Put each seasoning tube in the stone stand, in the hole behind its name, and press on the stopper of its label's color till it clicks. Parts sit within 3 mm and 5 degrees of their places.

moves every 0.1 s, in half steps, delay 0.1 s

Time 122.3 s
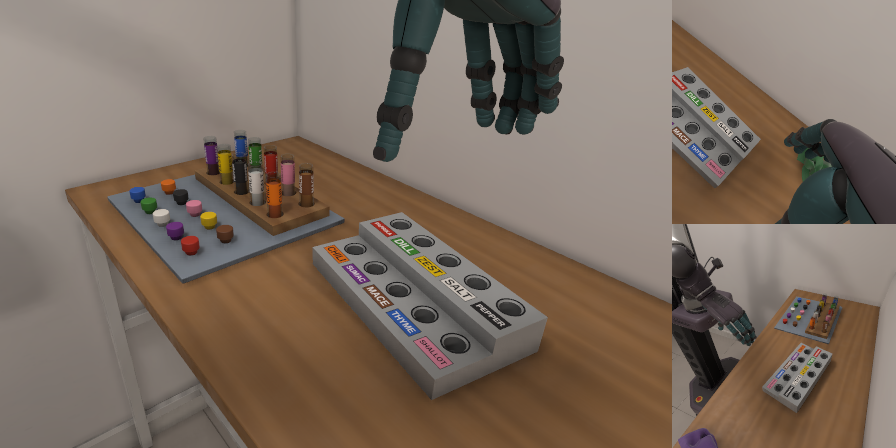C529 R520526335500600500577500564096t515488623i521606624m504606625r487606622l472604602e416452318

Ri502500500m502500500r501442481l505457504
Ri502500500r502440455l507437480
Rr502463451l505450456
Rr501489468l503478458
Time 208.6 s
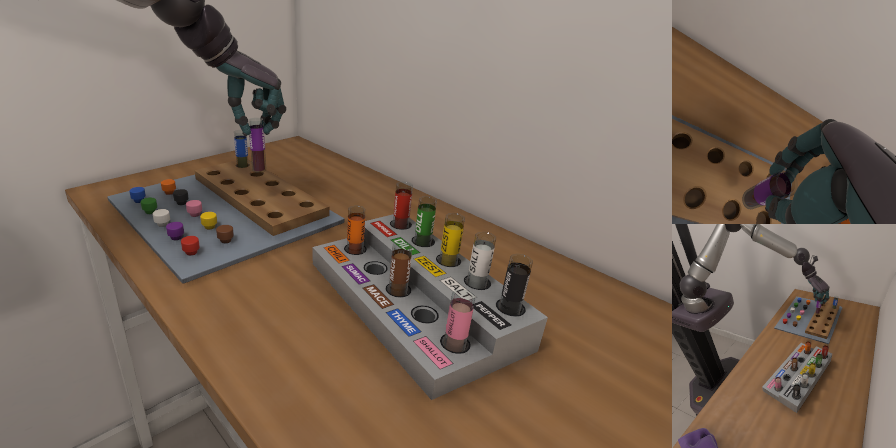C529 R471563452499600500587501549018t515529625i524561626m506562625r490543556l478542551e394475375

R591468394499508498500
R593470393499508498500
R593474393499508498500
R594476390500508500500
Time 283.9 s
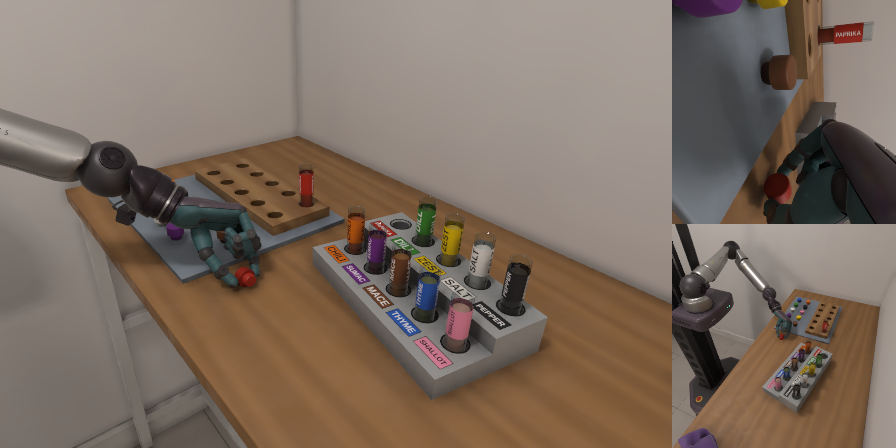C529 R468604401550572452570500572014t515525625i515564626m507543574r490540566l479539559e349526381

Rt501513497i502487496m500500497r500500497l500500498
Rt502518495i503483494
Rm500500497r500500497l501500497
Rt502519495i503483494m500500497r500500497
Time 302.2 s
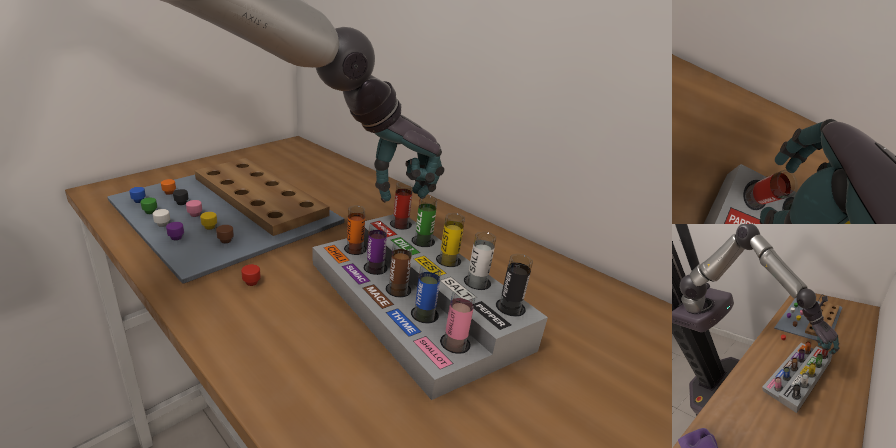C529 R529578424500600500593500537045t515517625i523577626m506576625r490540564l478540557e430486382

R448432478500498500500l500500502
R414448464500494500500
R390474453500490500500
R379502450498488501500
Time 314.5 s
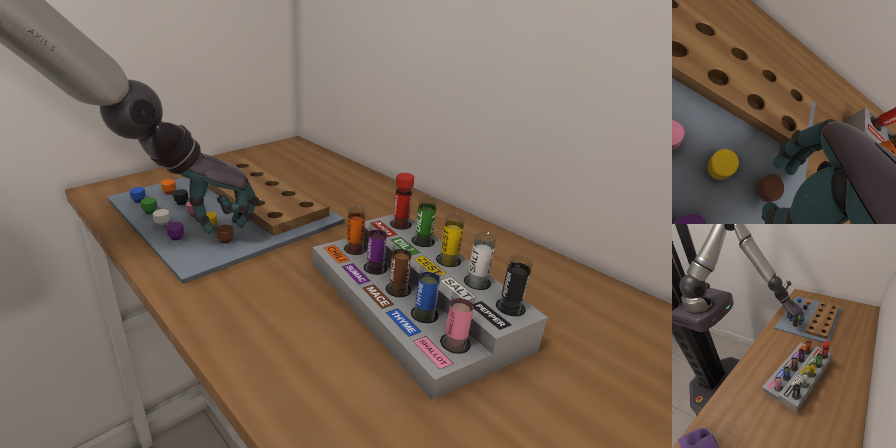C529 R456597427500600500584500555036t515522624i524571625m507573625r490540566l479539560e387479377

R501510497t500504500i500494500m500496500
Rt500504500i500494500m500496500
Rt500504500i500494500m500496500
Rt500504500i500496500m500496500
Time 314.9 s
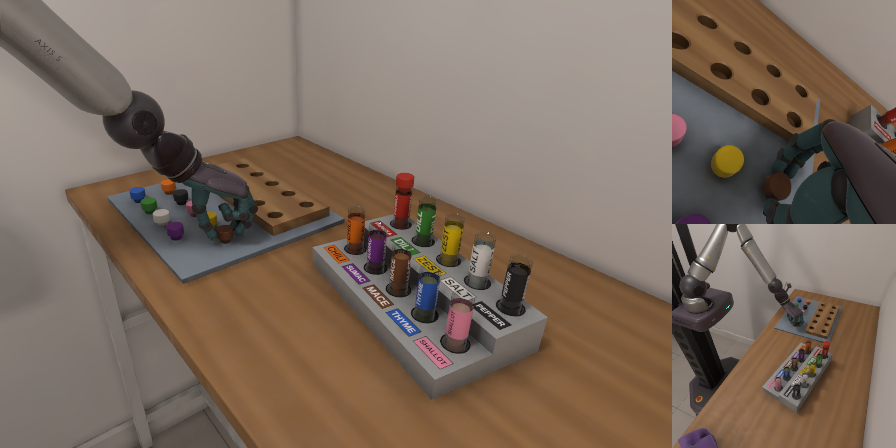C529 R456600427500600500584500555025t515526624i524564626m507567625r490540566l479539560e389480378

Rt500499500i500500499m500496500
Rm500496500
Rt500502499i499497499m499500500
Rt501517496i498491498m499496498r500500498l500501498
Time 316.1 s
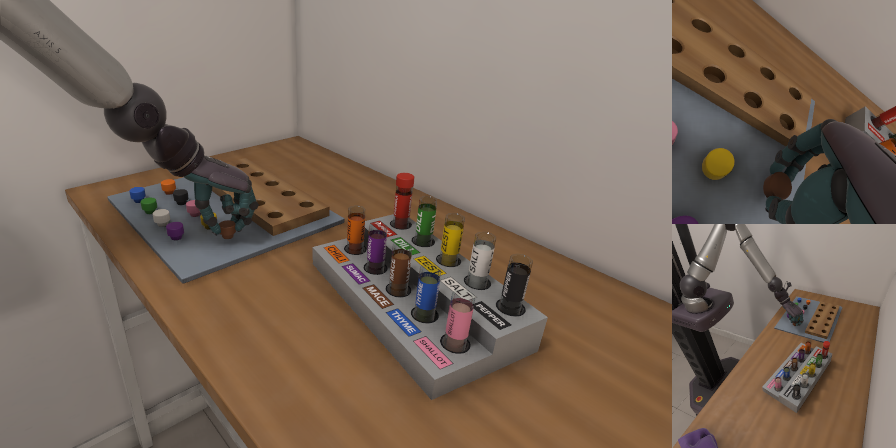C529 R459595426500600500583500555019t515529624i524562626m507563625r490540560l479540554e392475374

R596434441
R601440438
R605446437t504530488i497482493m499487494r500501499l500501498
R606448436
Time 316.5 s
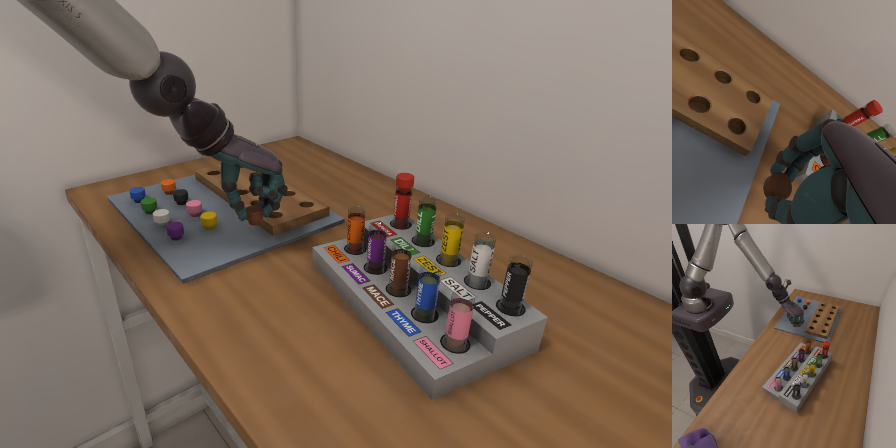C529 R474584416500600500584500555019t515528624i523562626m506563625r490541557l478541552e407466364

R608452435t504531488m499486494r499501499
R608454435t504531487i498481492r499501499
R608458435t504532487m500486493e576484442
R610460434t504533486i497481492r500501499e571490445
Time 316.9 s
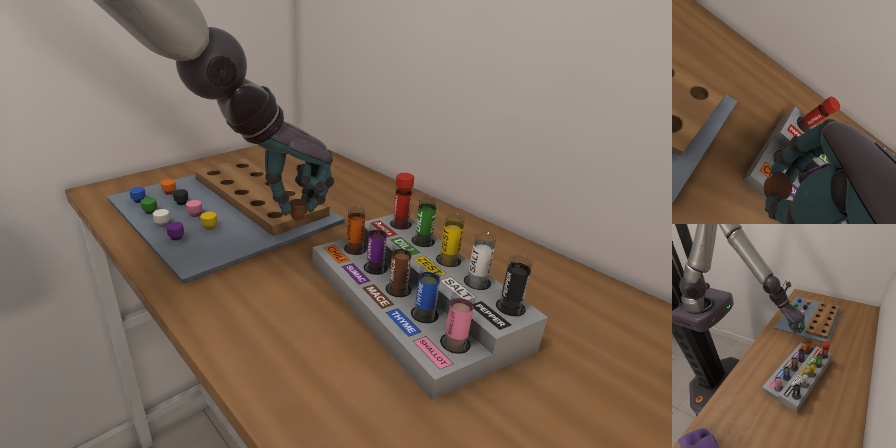C529 R493576406500600500583500555018t515529624i525562626m505562625r490542556l478542551e421461354

R609464432i495481492e571496450
R611470431t505533486m500486494e573500453
R611480431e575506459
R599498439
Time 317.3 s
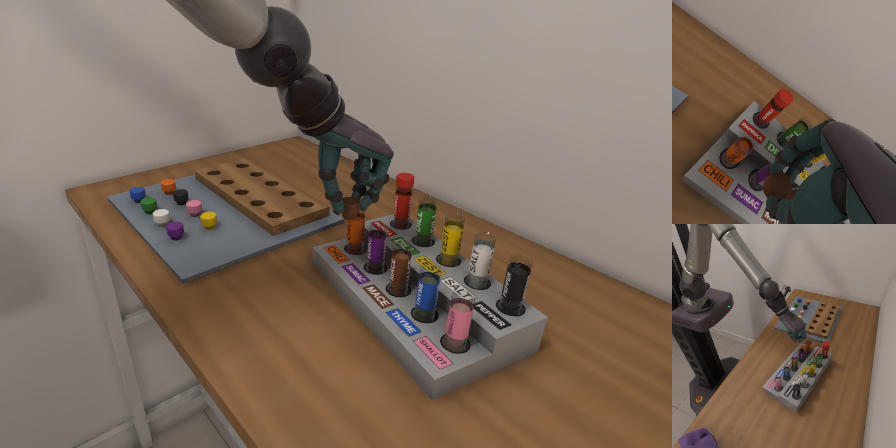C529 R511571395500600500583500555018t514529624i524562626m505562625r490543556l478542551e433461346

R575518454
R547526469
R521520484t505534485i496479491m500485493
hold
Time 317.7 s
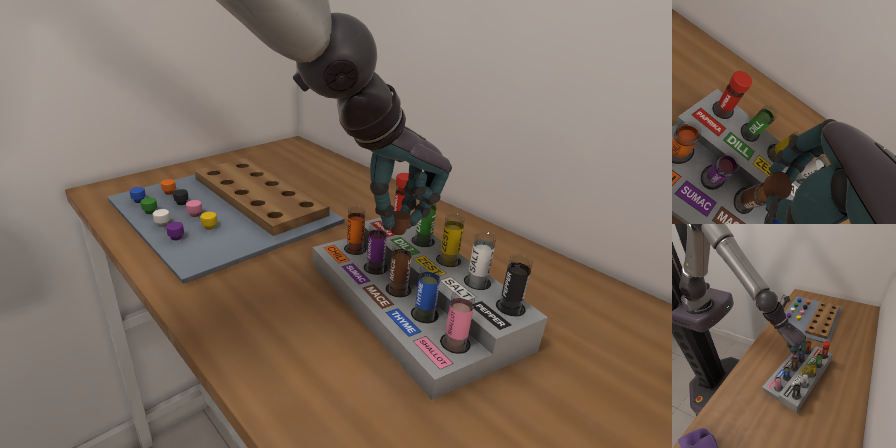C529 R524573387500600500583500555018t514529624i524562626m505563625r490543556l478542551e442463342

hold
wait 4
R499500498
hold
hold
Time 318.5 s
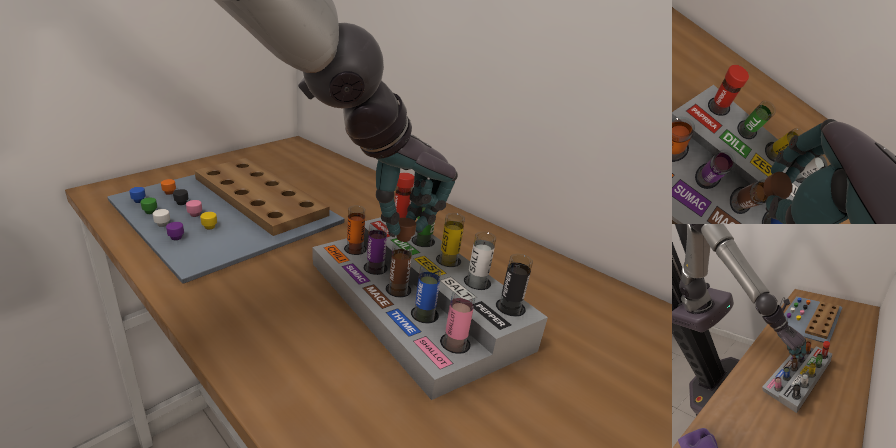C529 R524574387500600500583500555018t514529624i523563626m505563625r490543556l478542551e443464342

R497506499
R498514501
R497518499
R499518498
R501518497
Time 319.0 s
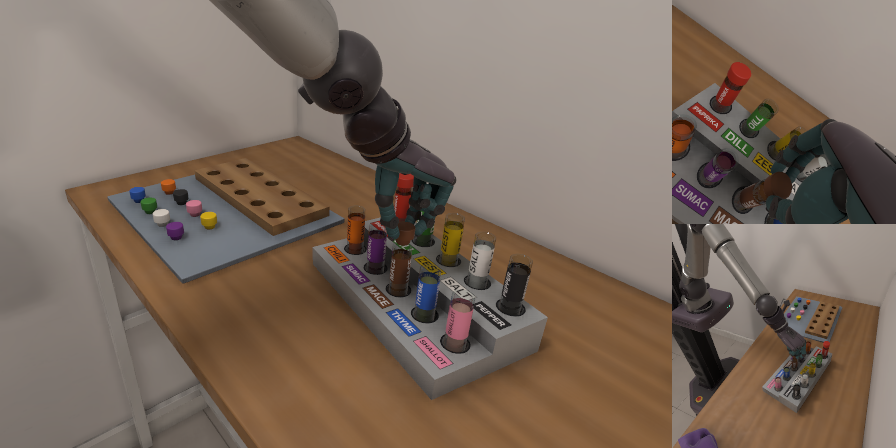C529 R524576388500600500583500555018t514529624i523563626m505563625r490543556l478542551e444464342

R501518497
R499514498
hold
hold
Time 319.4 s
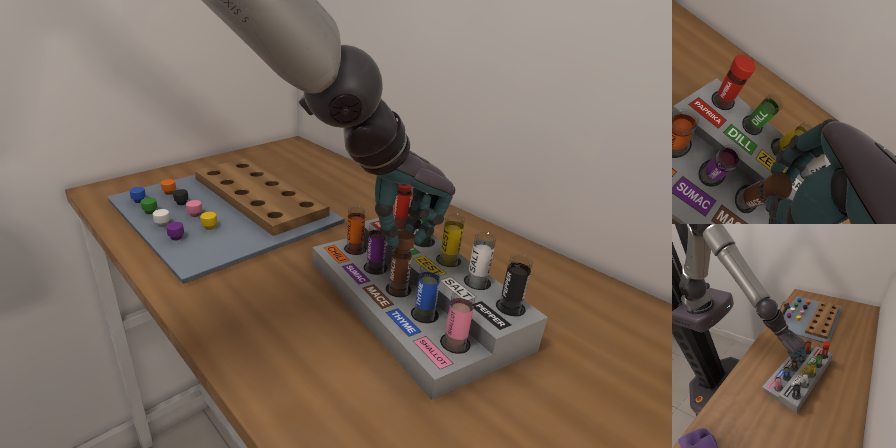C529 R524579388500600500583500555018t514529624i523563626m505563625r490543556l478542551e446465342

Ri497477490
hold
hold
R499512498
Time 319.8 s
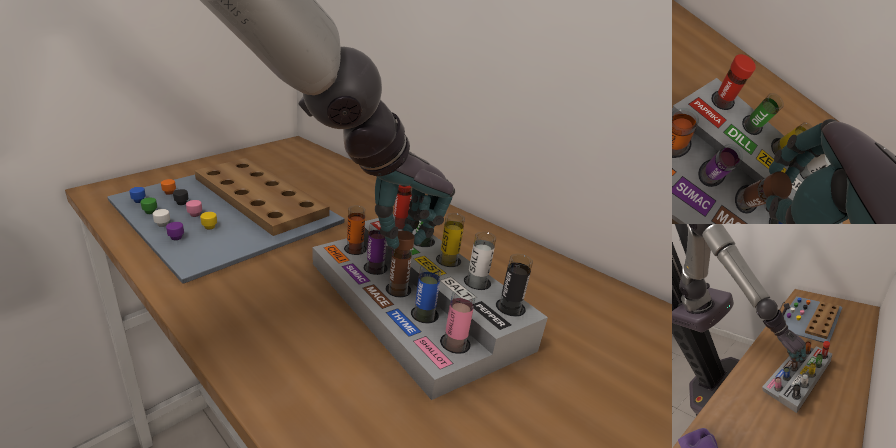C529 R524579387500600500584500555018t514529624i527561625m506563625r490543556l478542551e446465342

R497522499
R497528499
R495532498
Rt506535485i494483494
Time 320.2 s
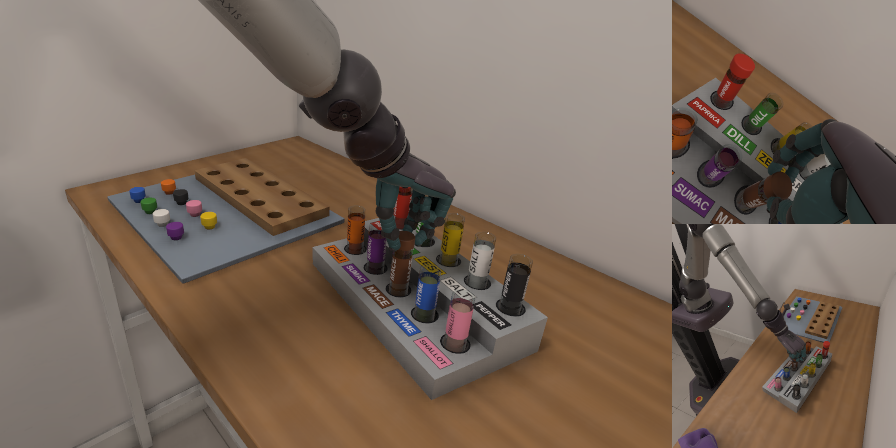C529 R525580388501600500584499555017t513529624i527560625m506562624r490543556l478542551e448466342

hold
R496528497
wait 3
R495512498t505527490i496487495m500489495
R495498498t502510498i498495499m500496499
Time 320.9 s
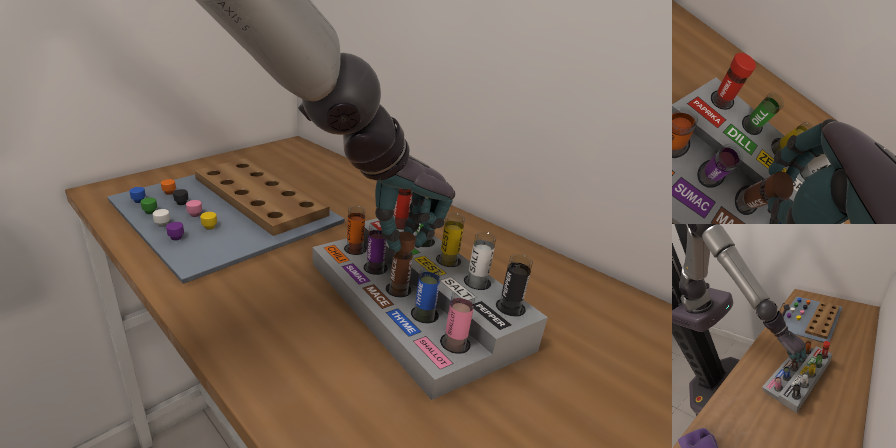C529 R525580388501600501584499555017t512529624i526560625m505562624r490543556l478542551e448466341

R496496497t500499500i500501500m500501500
Rt500497500i500503500m500503500
R498498496t500496500i500505500m500505500
Rt502488500i500516500m500514501r500500503l500498504
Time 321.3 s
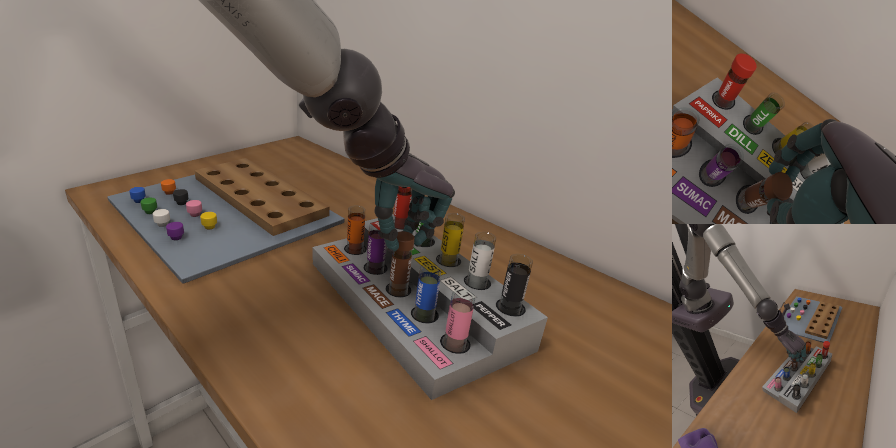C529 R524580388500600500583500555022t512526624i526563626m505564624r490543556l478542551e447466342

Rt503490500i499514499r500499503l500499503
Rt502494500i498509499m501507500r500498507l501498506
Ri498501500m501501500r500499503l501499503
R497486499r500500502l500500502
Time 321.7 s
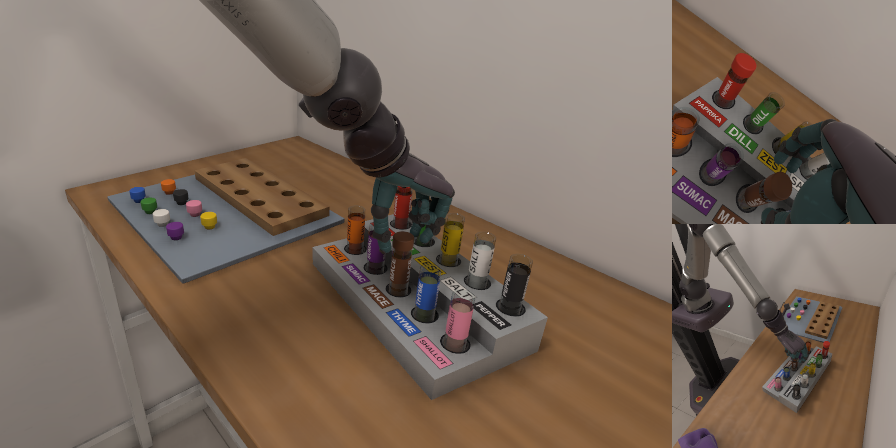C529 R524579387500600500583500555046t514516624i524577625m506577625r490541561l478540555e447465342

R493460504r500500502l500500502
R469444514t501501500l501499503
R431446532r500500502
R398466546r500500502l500500502
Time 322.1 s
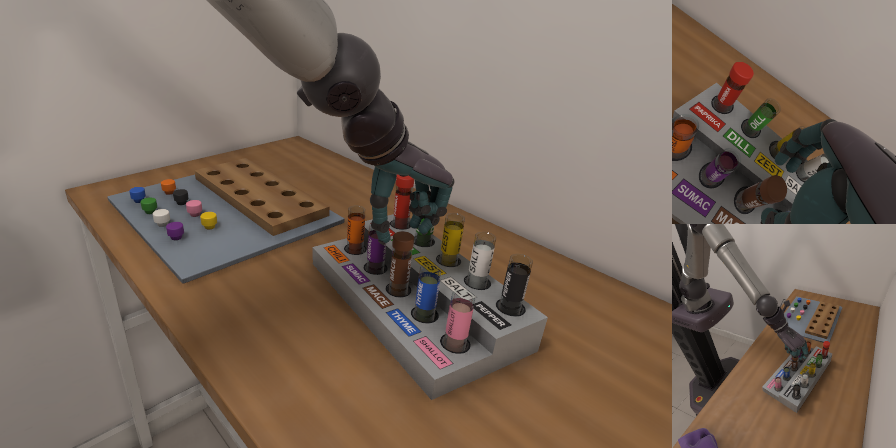C529 R522573389500600500583500555045t515517624i524576625m506577625r490541564l479539558e439462343

R377488555
R372504557
R371514556r500499501
R371520556
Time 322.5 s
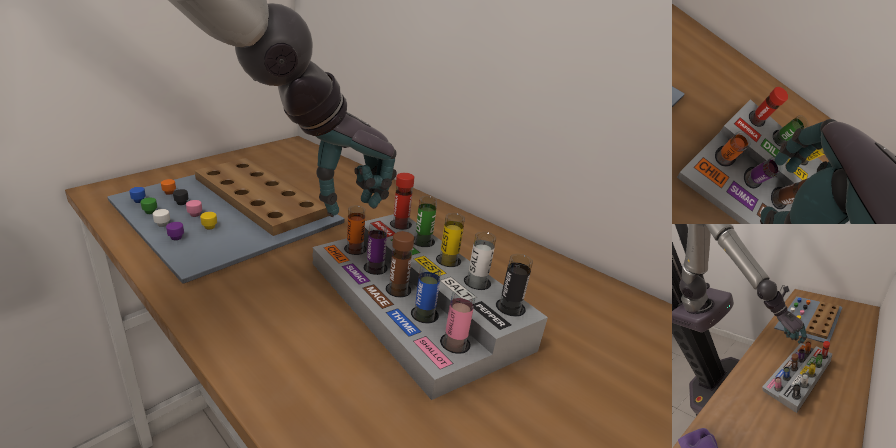C529 R502571398500600500584500555044t515517624i524576625m506577625r490541565l478539560e423459349

R371524556
R371528556
R372528557
R372530557
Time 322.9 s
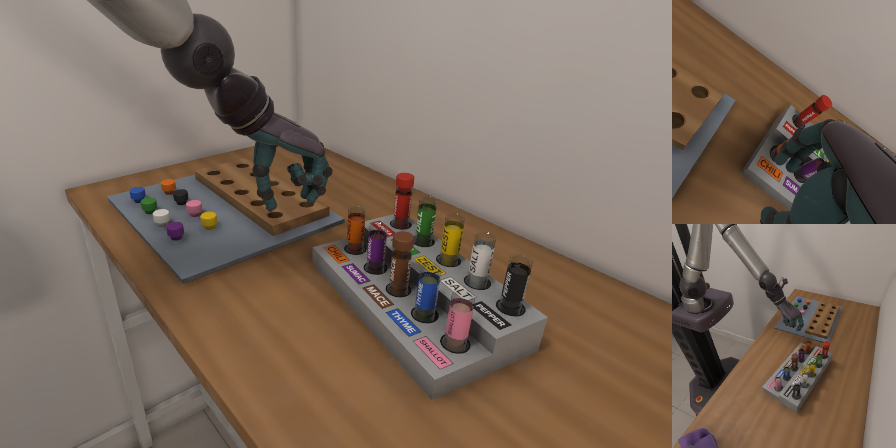C529 R483575407500600500584500555044t515517624i524576625m506577625r490540566l478539560e410460355

R371532556
R371534556
R373536555
R375542554
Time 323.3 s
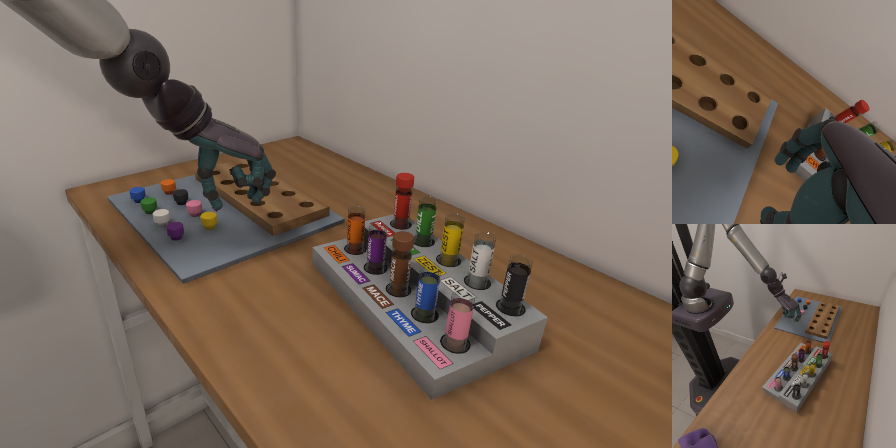C529 R459581418500600500584500555044t515517624i524576625m506577625r490540566l478539560e384469363

R378546552e378574521
R392552547e394574517
R416554537e420566519
R445546524e452548516
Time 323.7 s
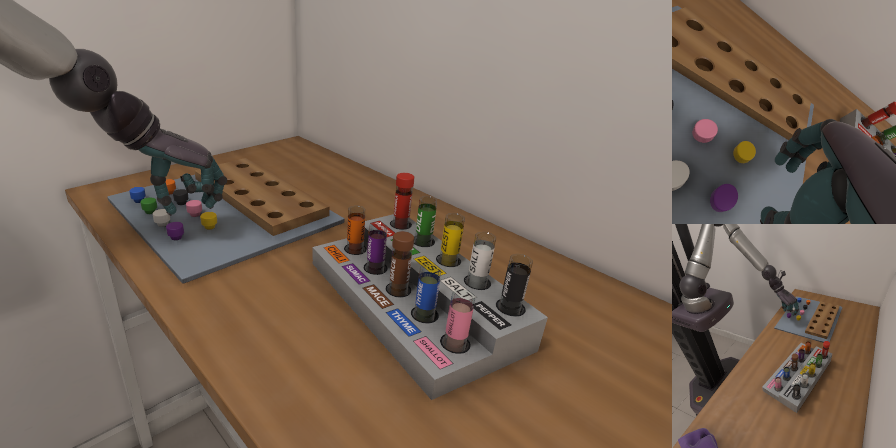C529 R439589427500600500584500555044t515517624i524576625m506577625r490540566l478539560e366481367

R473528509e477526512
Re491510505
hold
hold
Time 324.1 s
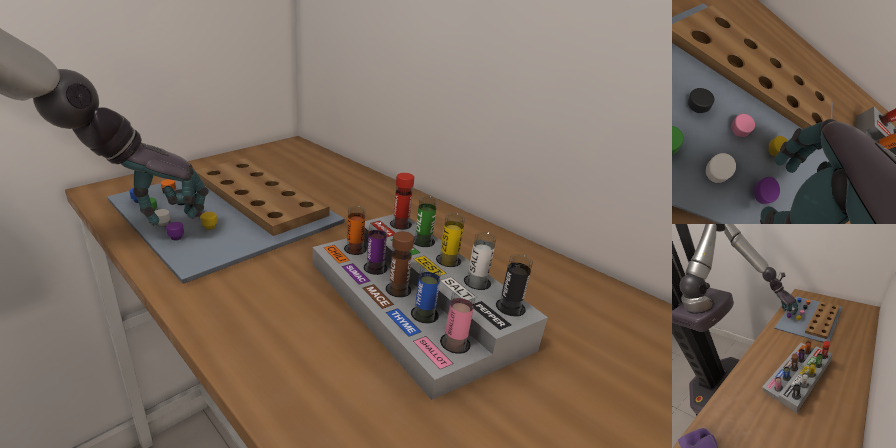C529 R434594430500600500584500555044t515517624i524576625m506577625r490540566l478539560e363484368

hold
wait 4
R504512498t500504500i500495500m500495500
R504526498
R504532498t500504500i500495500m500495500
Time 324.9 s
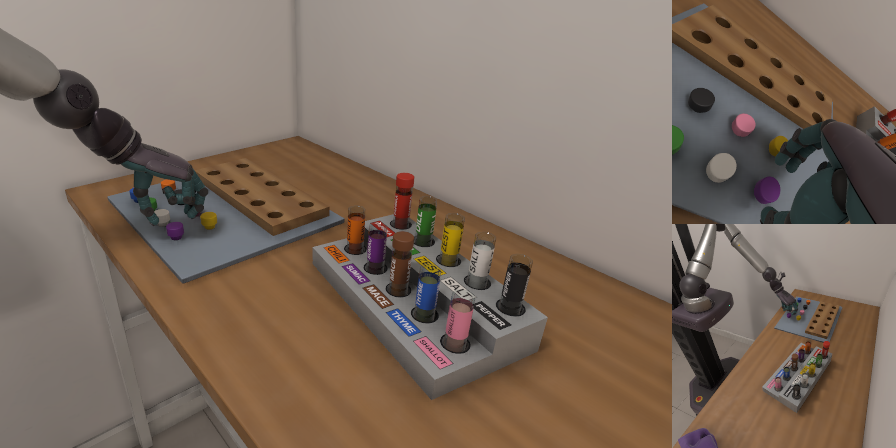C529 R434595429500600500584500555040t515519624i524574625m506574625r490540566l478539560e364484369

R501530497t500503500i500495500m500495500
R501518497t500503500i500495500m500495500
R501510497t500503500i500495500m500495500
R501504497t500503500i500495500m500495500
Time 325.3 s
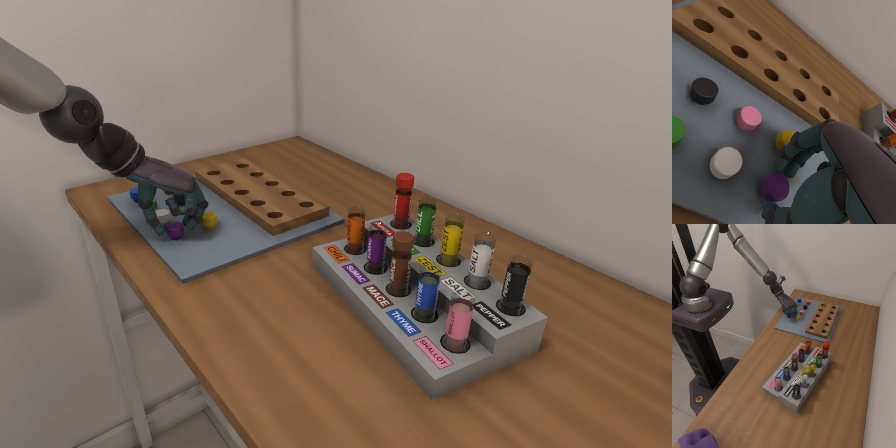C529 R434600430500600500583500555030t515523624i524567625m506568625r490540566l478539560e365486372

Rt500503500i500495500m500495500
Rt500504500i500495500m500495500
Rt500499500i500499500m500495500
Rt500506499i499496499m500497499
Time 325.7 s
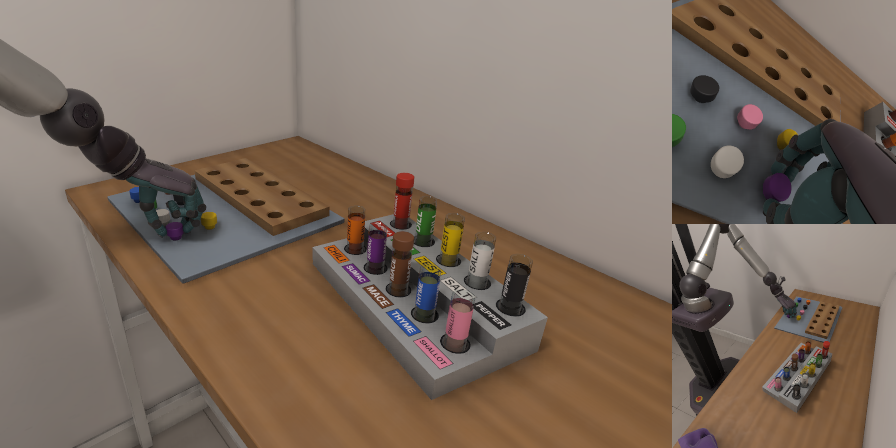C529 R434600430500600500584500555023t515525624i524563626m506563626r490540566l478539560e365486372

Rt501520495i498490497m499492496r500501498l501500498
Rt503531489i498485494m499488493r500500497
Rt502525492i499488496m500490495r500500497l501501497
Rt502526491i498486495m500488495r500500497
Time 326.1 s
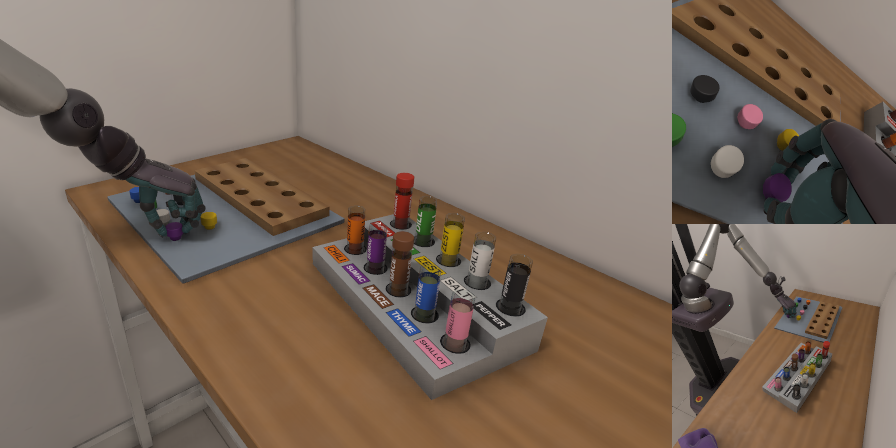C529 R434600429500600500583500555019t515527624i524561625m506561625r490540564l479539558e365486372

Rr500500497l501500497
R505486497t503528490i497485495m499486494r500500497l500500498
R512464494t503529489i497484494r500500497l500500498
R536442486t503530489m499485493r500501497l500500498
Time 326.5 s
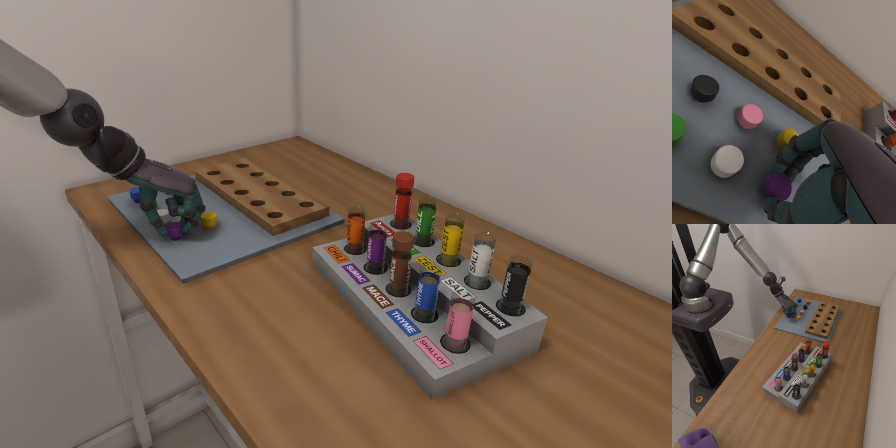C529 R435599429500600500584500555019t515527624i524561626m506562625r490540560l479540555e365485371

R568432474t503531488i497483494l500501498
R599432464r500501498l500501498
R617440457t503532487i497483493m500485493l500501498
R625446455t503533487i497482493m500484493r499501498
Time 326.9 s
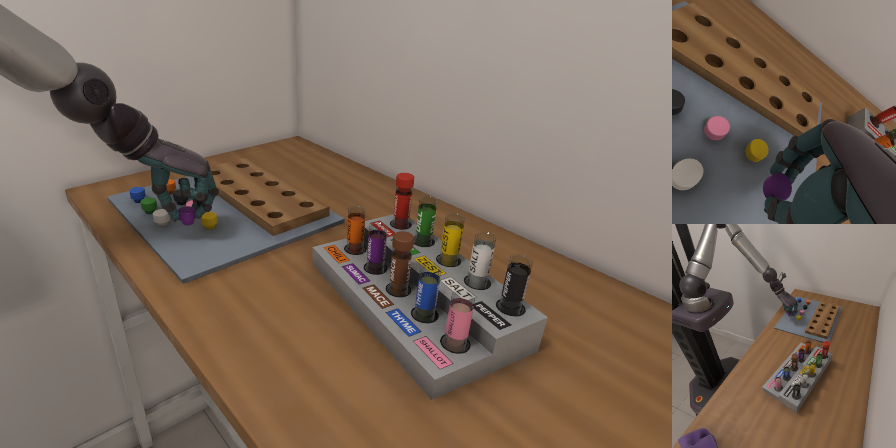C529 R446589425500600500584500555019t515527624i524561626m506561625r490541557l478541552e378474368

R627452454m499484492l500501499
R629456453t504534486r500501499
R629458453t504535485m499483491r500501499
R629460453i497481492m500483492
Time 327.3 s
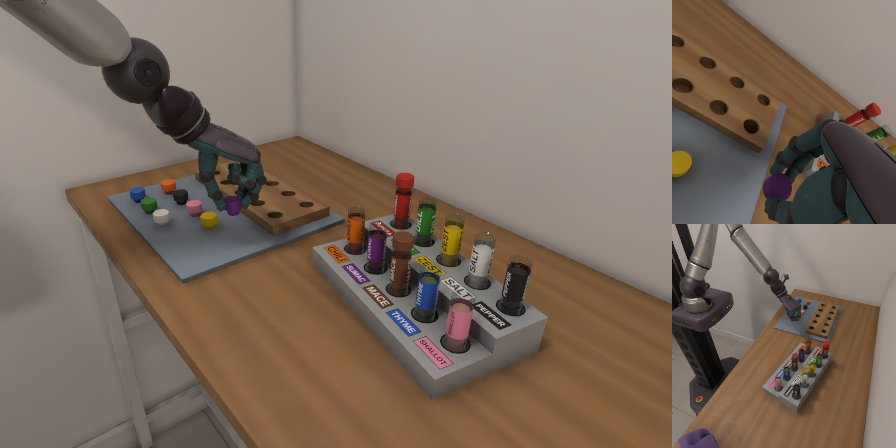C529 R468581418500600500583500555019t515528624i524561626m505561625r490542556l478542551e399466363

R629460453t504536485
R629464453r500501500
R631466452
R630470451t505536484e595498466
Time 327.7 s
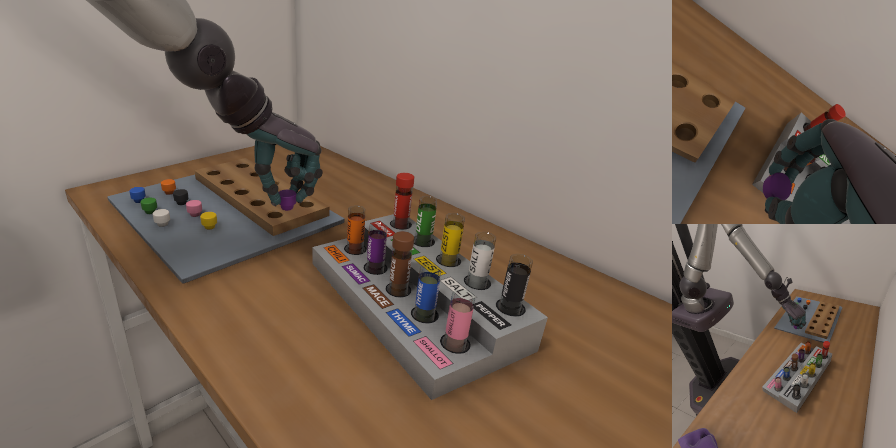C529 R490575411500600500583500555018t514528624i526561625m506561625r490543556l478542551e417462357

R633476451e594506469
R618490454e589512476
R598508463e581518483
R565516473e561516491
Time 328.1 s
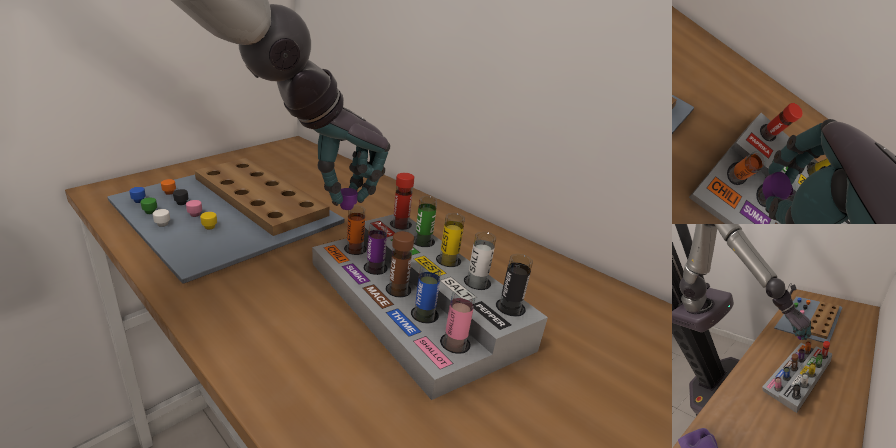C529 R511572403500600499583500555018t514528624i526561625m506561625r490543556l478542551e432464352

R533512485t506535485i494480492m500482491
R512504494
hold
Rt505533486i497480492m498484492
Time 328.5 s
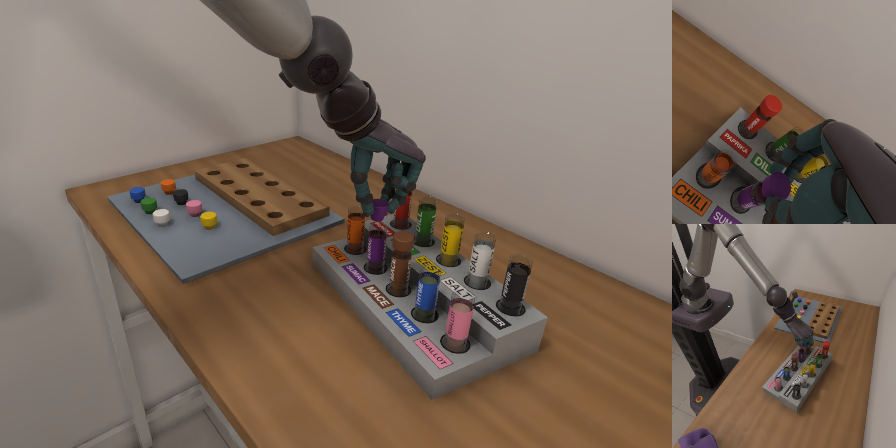C529 R517574401500600500583500555019t516528624i523562626m508561625r490543556l478542551e436465352

Rt503526491i498484494m498488494l500500499
R499500498
R501508497i496484494
R503516496
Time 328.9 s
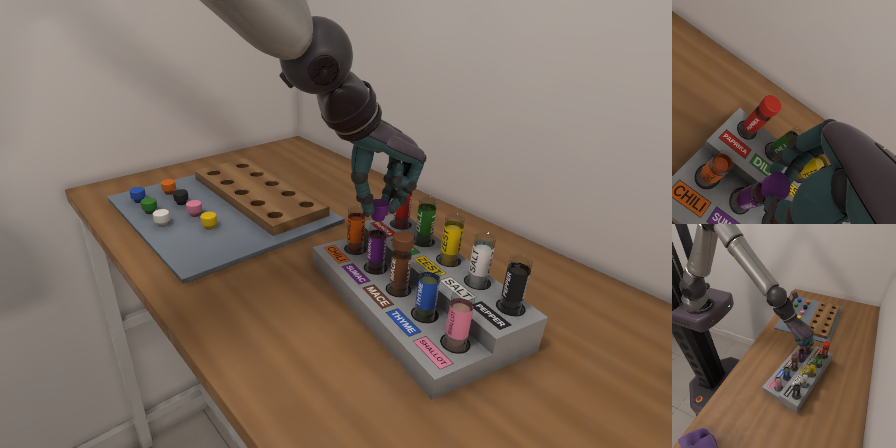C529 R517574401500600500583500555019t516527624i524562626m506561625r490543556l478542550e436465352

R503520496
R501518497
R500518496
R500518496
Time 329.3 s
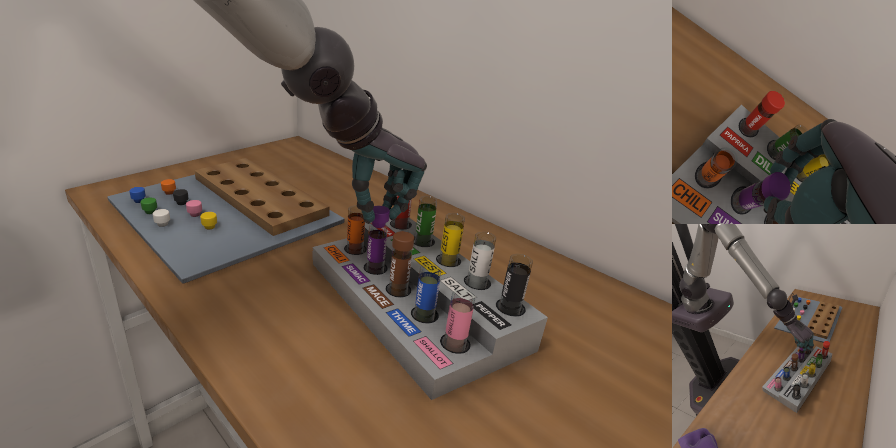C529 R518577400500600500583500555019t516527624i524562626m506561625r490543556l478542550e439466352

hold
R499506498
hold
Rl501500501
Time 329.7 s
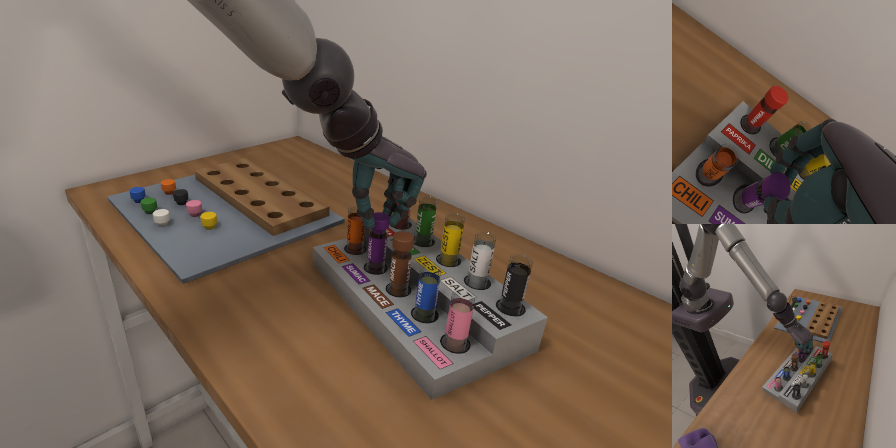C529 R518579400500600500584500555019t516527624i524562626m506561625r490543556l478542550e440467352

Rt504530489i497482493m499487494
Rt504533486i497480492m499485493
Rt505537484i497478491m499483492
R499504498t505537483
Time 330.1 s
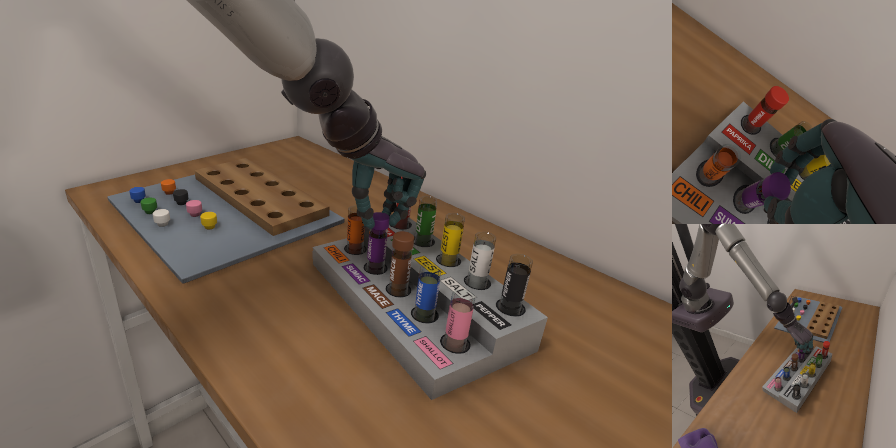C529 R518579400500600500584500555019t516528624i524562626m506561625r490543556l478542551e440467352

R499506498
R499510498i493479490
R498512496
R498514496
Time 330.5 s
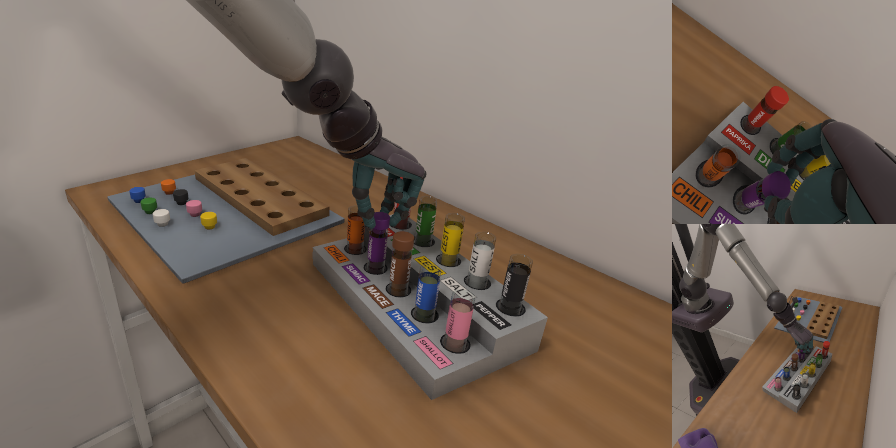C529 R518579401501600500584499555017t516528624i527560625m505560625r490543556l478542551e440467352

R498514496
hold
hold
R496520497
R496524497
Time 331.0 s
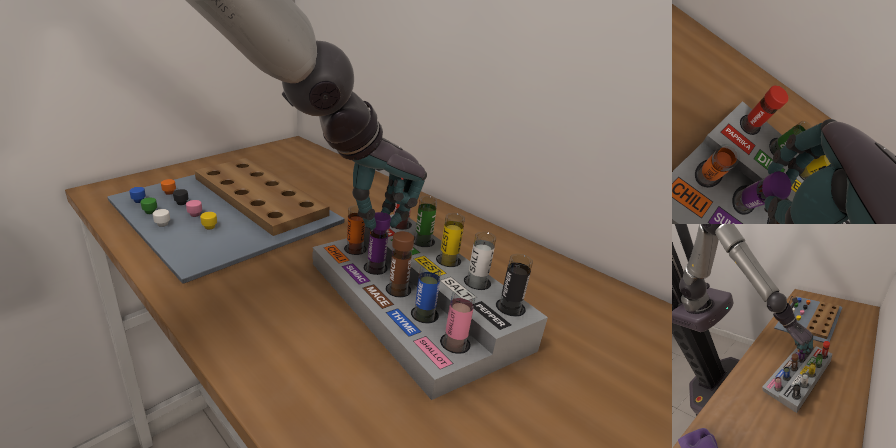C529 R518580400501600500584499555017t516528624i527560625m505560625r490543556l478542551e441467352

R496526497
R496528497t504537484i494482493m500483492
hold
hold
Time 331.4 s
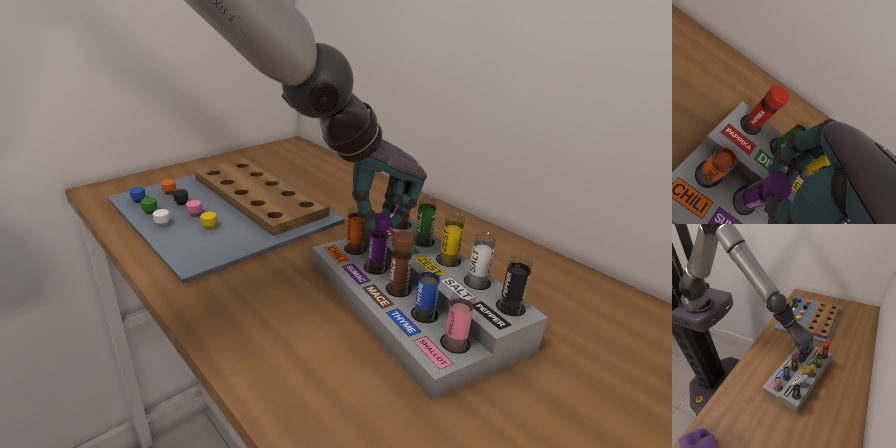C529 R518580401501600501584499555018t515528624i526561625m506560624r490543556l478542551e442467352

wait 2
R496510497t502520494i497490497m500491496
R495498496t499500500i500499500m500499500
R496494497t500498500i500502500m500502500
Rt500497500i500504500m500504500
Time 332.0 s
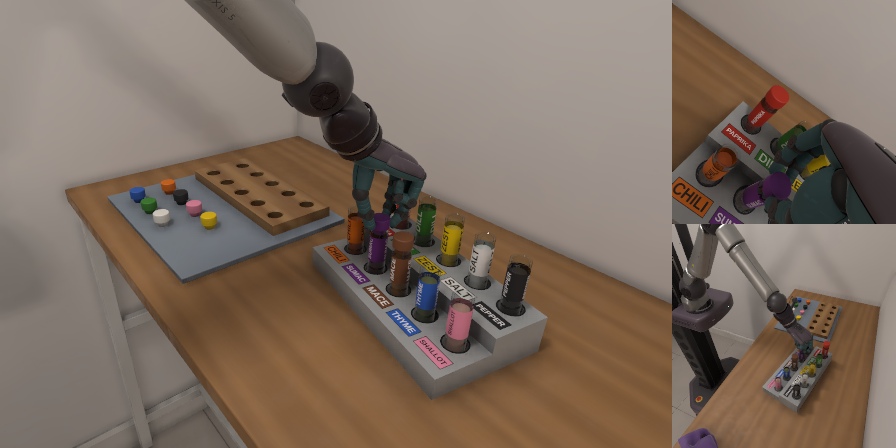C529 R518580400500600500584500555020t515526624i526562626m506561625r490543556l478542551e440467352

Rt500492500i500512500m500512500r500499502l500499501
Rt500488500i499516499m500517500r500498506l501497503
Rt500493500i499511499m500511500r500499504l500498505
Rt500498500i498504500r500497504l500499503
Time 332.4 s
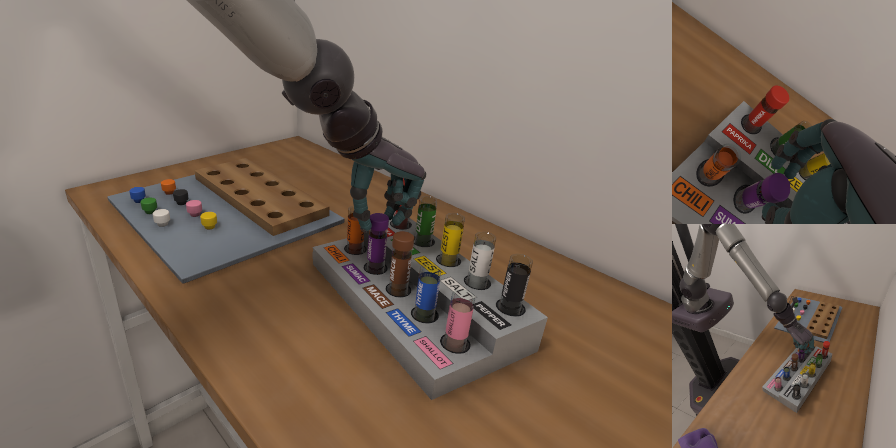C529 R518579400500600500583500555044t515517624i525576625m506575625r490542560l479540553e440467352

Rr500498504l500500502
R499496498r500499505l501500502
R497474499t500501500i500499500
R489452506l500500502
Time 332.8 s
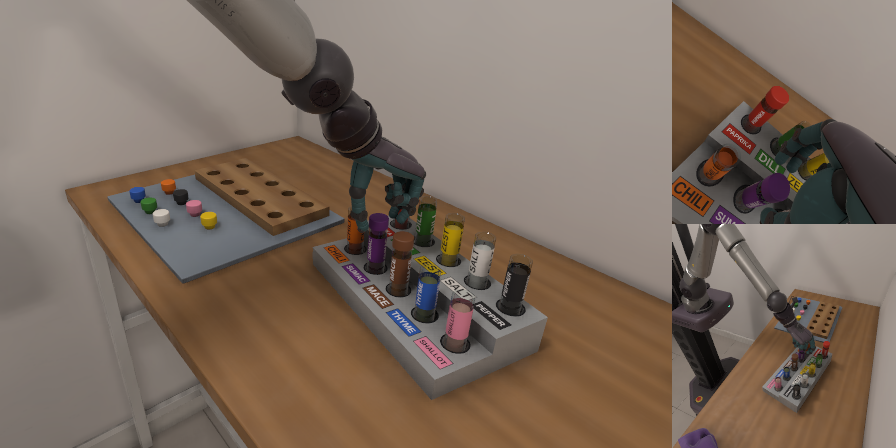C529 R518579400500600500583500555045t515517624i524577626m506577625r490540565l479539557e439466352

R459444521l500500502
R424456540
R395478554l500500502
R385498560
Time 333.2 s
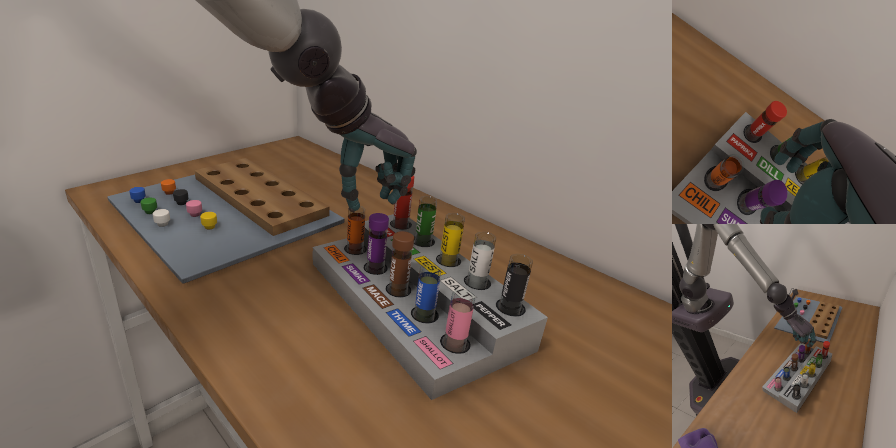C529 R512572404500600500583500555045t515517624i524576625m506577625r490540566l479539559e431464353

R381514562
R382524559
R382528559
R382532559
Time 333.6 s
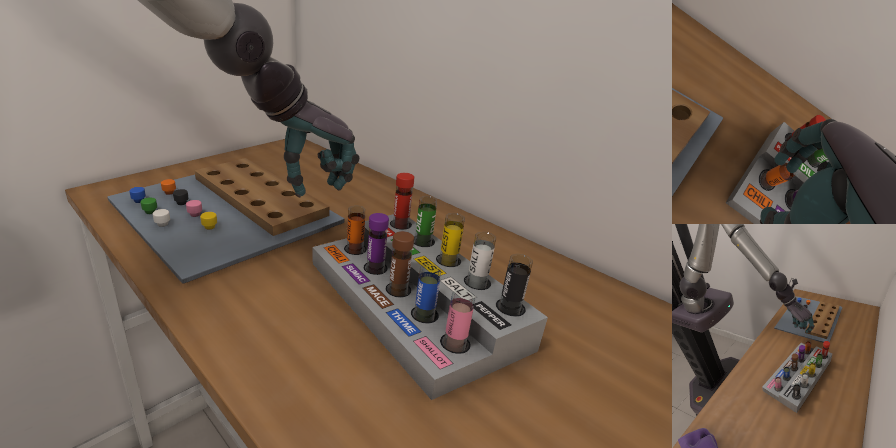C529 R490573416500600500584500555045t515517624i524576625m506577625r490540566l478539560e411464362

R385534560
R385536560
R386540559
R386542557
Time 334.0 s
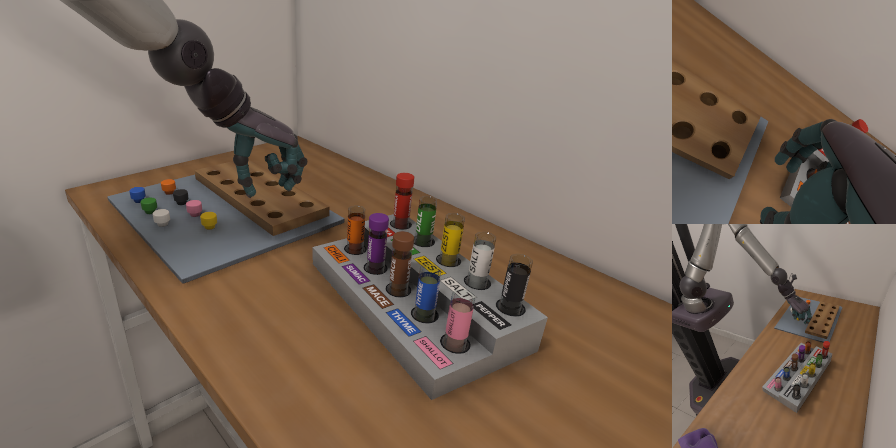C529 R473579425500600500584500555045t515517624i524576625m506577625r490540566l478539560e399468367

R387548556
R394554553
R414558543
R439554530
